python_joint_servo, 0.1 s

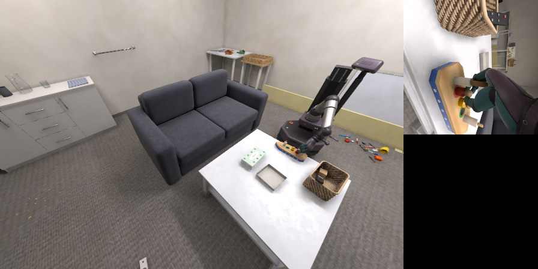R joints -14 44 -1 68 -49 38 15, 741 49 530, 11 -61 -79, 96 27 -7, 14, tips 15 33 124, 23 62 125, 6 60 125, -10 43 56, -22 42 51. Torso joints 175. Base. Camera 1915 5 1475, -51 -53 -67, -70 71 -3
arm.servo_j([-0.240, 0.764, -0.009, 1.192, -0.855, 0.667, 0.269])
arm.gripper.move(0.014)
arm.move_thumb(0.015, 0.033, 0.124)
arm.move_index(0.023, 0.062, 0.125)
arm.move_middle(0.006, 0.060, 0.125)
arm.move_ring(-0.010, 0.043, 0.056)
arm.move_little(-0.022, 0.042, 0.051)
torso.move(0.175)
base.move(0.000, 0.000, 0.000)

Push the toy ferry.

arm.servo_j([-0.241, 0.770, -0.010, 1.199, -0.865, 0.658, 0.284])
arm.gripper.move(0.001)
arm.move_thumb(0.015, 0.046, 0.120)
arm.move_index(0.023, 0.057, 0.123)
arm.move_middle(0.006, 0.053, 0.122)
arm.move_ring(-0.011, 0.043, 0.056)
arm.move_little(-0.021, 0.041, 0.051)
